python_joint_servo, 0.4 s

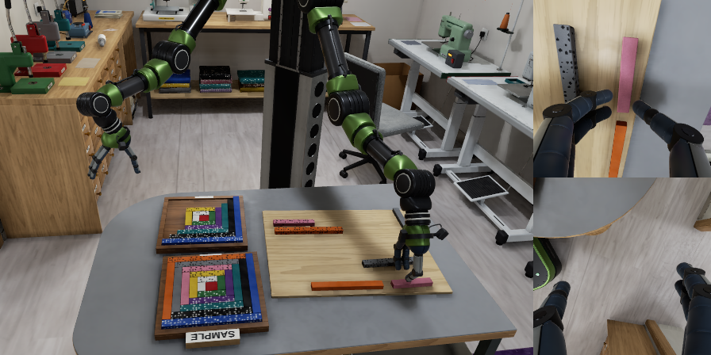R joints -9 45 39 14 -110 22, 685 -98 97, 20 2 -98, 96 -22 19, 126, tips 0 -75 146, 12 74 147, -12 74 147. L joints 63 35 50 13 -47 160, 395 797 59, 0 0 -100, 66 75 0, 24, tips 0 21 145, 12 -20 146, -12 -20 146. Torso joints 732. Base. Camera 1271 1047 828, -65 -55 -52, -67 75 4
right.servo_j([-0.158, 0.794, 0.689, 0.248, -1.924, 0.388])
right.gripper.move(0.126)
right.move_thumb(0.000, -0.075, 0.146)
right.move_index(0.012, 0.074, 0.147)
right.move_middle(-0.012, 0.074, 0.147)
left.servo_j([1.100, 0.613, 0.879, 0.224, -0.822, 2.792])
left.gripper.move(0.024)
left.move_thumb(0.000, 0.021, 0.145)
left.move_index(0.012, -0.020, 0.146)
left.move_middle(-0.012, -0.020, 0.146)
torso.move(0.732)
base.move(0.000, 0.000, 0.000)

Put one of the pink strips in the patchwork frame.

left.servo_j([1.098, 0.618, 0.867, 0.216, -0.811, 2.800])
left.move_middle(-0.012, -0.021, 0.146)
